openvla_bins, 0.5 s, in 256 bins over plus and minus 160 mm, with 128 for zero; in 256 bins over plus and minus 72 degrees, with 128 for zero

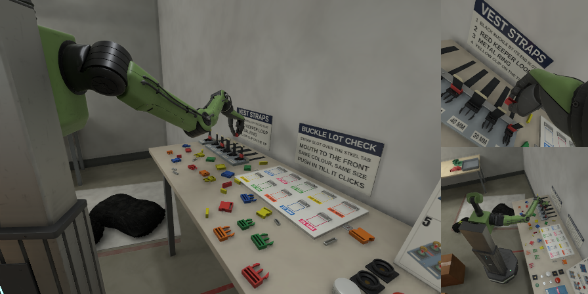R 82 -74 1159, 4 94 33, 84 -21 50, 5, tips 15 37 124, 24 58 125, 6 56 126, -10 43 56. Base. Camera 439, 1 -95 -32

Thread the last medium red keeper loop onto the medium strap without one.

126 136 131 129 128 128 0 128 128 128 128 128 128 128 128 128 128 128 128 128 128 128
